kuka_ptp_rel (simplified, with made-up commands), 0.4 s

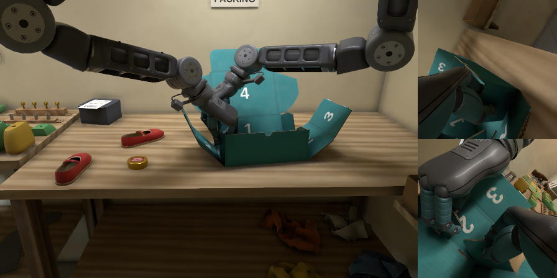R joints 14 17 -65 95 44 -58 -52, 263 88 74, 7 1 -100, -27 96 -1, 0, tips 14 40 124, 22 52 126, 5 51 123, -13 49 121. L joints -27 39 -43 120 24 -38 -65, 177 74 65, 37 0 -93, 17 98 7, 0, tips 21 -44 123, 22 -56 126, 5 -52 124, -12 -47 121. Torso joints 560. Base. Camera -640 119 397, 93 -1 -37, -1 -100 0

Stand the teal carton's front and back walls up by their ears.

R: PTP_REL {A1 7.13, A2 -4.47, A3 3.16, A4 -12.24, A5 8.06, A6 0.25, A7 -7.78}
L: PTP_REL {A1 13.59, A2 -2.03, A3 -0.62, A4 -6.63, A5 12.45, A6 -4.81, A7 -5.57}
L: SET_thumb({thumb_x -1.9, thumb_y -0.5, thumb_z 0.1})
